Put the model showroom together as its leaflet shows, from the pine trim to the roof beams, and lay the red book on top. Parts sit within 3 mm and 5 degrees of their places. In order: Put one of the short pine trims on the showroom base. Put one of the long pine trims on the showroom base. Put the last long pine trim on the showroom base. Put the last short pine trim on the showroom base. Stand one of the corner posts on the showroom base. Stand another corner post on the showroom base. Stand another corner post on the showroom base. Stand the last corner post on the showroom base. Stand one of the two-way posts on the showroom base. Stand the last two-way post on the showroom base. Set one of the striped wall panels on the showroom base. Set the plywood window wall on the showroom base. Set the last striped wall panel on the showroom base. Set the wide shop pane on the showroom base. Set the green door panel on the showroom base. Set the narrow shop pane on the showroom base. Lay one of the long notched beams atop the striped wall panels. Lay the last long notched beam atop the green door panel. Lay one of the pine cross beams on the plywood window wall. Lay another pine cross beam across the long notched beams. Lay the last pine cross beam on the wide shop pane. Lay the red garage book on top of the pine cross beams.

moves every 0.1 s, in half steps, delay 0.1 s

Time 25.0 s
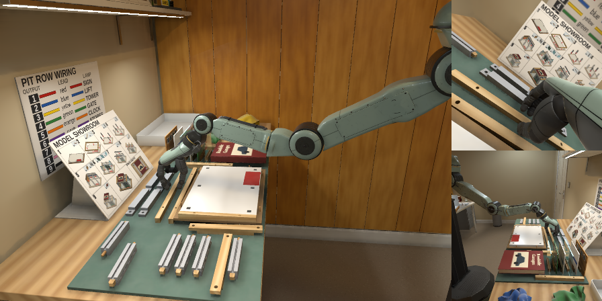C521 R448635518499600500401499513024t519535649i531577650m508578650r487548580e559583488

hold
hold
hold
hold
R498506501500498500500
R496514499502496499500
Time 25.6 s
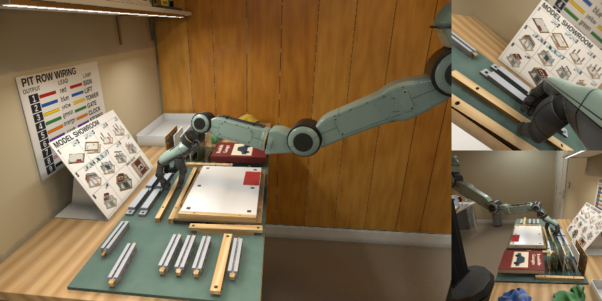C521 R448635518499600500401499512024t519535649i531577650m508578650r487548580e559582489

R498516501
R500514500500498500500
R500508500
hold
hold
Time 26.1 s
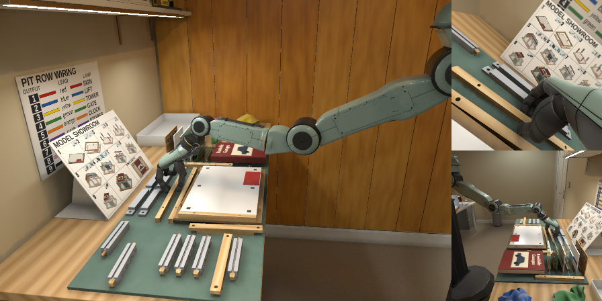C521 R448638518499600501401499510023t519535649i531577650m508577649r487548580e558582489

Rt500502500i500497499m500499500
Rt500505500i500493499m500496500
Rt500505500i500494500
Rt500505500i500496500m500496500
Rt500502500i500501500m500496500
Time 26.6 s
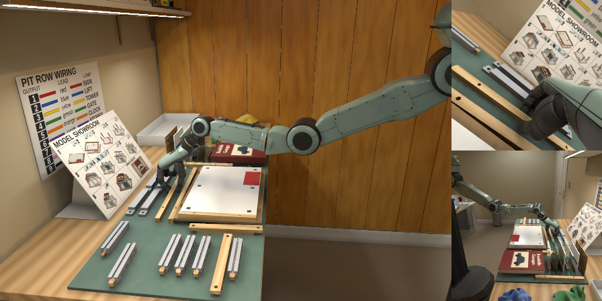C521 R448638518500600500401500510014t519539649i531572650m508573649r487548580e558582489

Rt500499500m500496501
R500498500t500504499i500497500m500499500
R500490500t501514496i499493498m499496497r500500497
R500480500t502522493i498489497m499493496r500500496
R500470500t503523492i498489496m499490495
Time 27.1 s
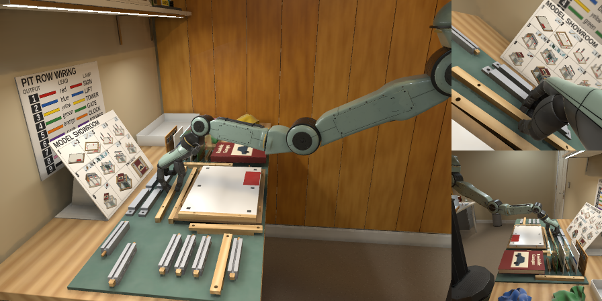C521 R448636518500600500401500510011t519541648i531571650m508572649r487548578e558582489

R500462500i498488496r500500496
R500462500
R500470500r500500497
R500484500r500500497
hold
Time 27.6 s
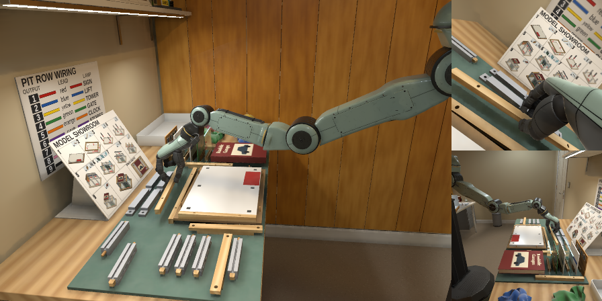C521 R447628518500600501401500510011t519542648i530571650m508571649r487548573e558581489

Rr500501497
hold
Rr499501497
hold
Rr500501498
hold
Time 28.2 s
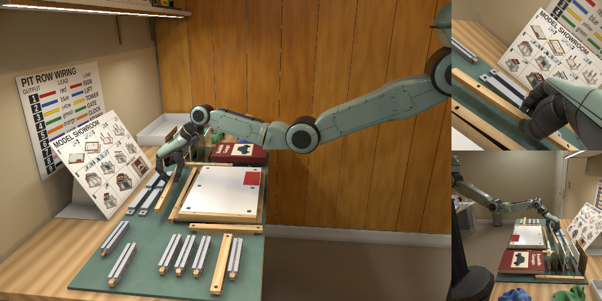C521 R447628518500600500401500510011t519542648i530571650m508571649r486550568e558581489

R502498499r500502499
R516490497
R534482495
R551478494500502500500
R561478492498502501500
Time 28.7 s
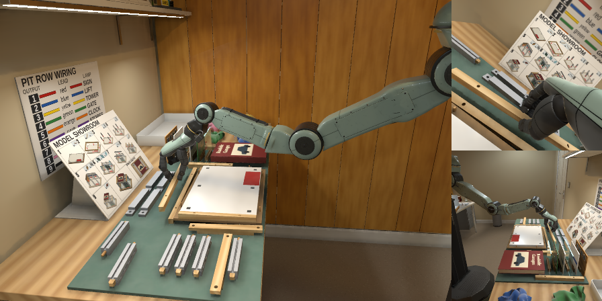C521 R454625517499600501401499511011t519542648i530571650m508571649r486552567e563589488

R566482490
R577488489
R585494488497502499500
R594498485
R602500485497502499500
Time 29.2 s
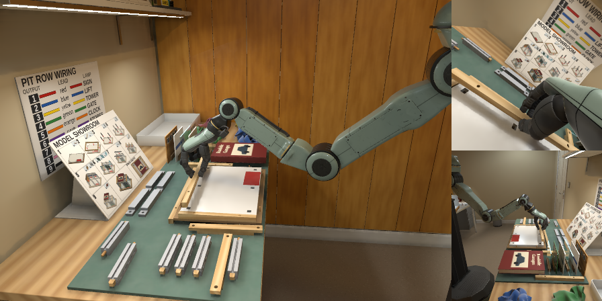C521 R476622514497600500401498512011t519542648i530571650m508571649r486552567e577605485

R607502485
R607502485
R607504485497502499500
R607506485
R606508483
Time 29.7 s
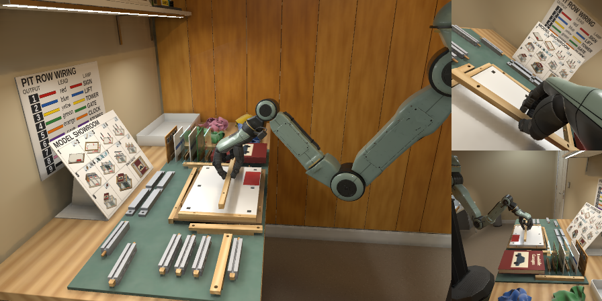C521 R505622510496600499401496514011t519542648i530571650m508571649r486552567e597620480

R602510485497502499500
R589514487
R572518488
R546520493497500497500
R524518496
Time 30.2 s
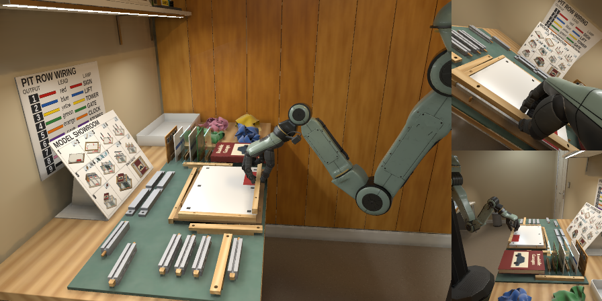C521 R527626507495600498401496515011t519542648i530571650m508571649r486552567e614628474

R508512499499500498500
hold
hold
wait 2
R500502500
R500504500
